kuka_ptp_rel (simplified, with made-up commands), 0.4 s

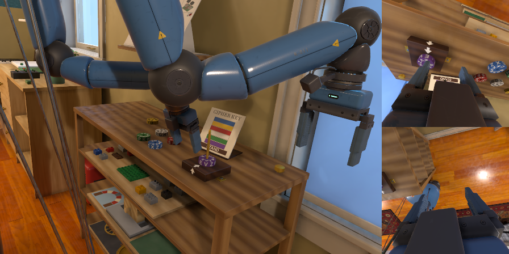R joints 32 16 99 0 -115 -32, 451 -451 207, 0 0 -100, 0 -100 0, 94. L joints -45 4 89 -16 -80 -127, 431 -49 80, 36 3 -93, -11 99 -1, 75. Torso joints 802. Base. Camera -98 -678 399, 62 72 -31, 77 -63 8

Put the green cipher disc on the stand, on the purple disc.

R: PTP_REL {A1 0.08, A2 -0.02, A3 0.03, A4 0.03, A5 0.00, A6 -0.06}
L: PTP_REL {A1 10.96, A2 -7.72, A3 8.81, A4 0.85, A5 -1.80, A6 -0.38}
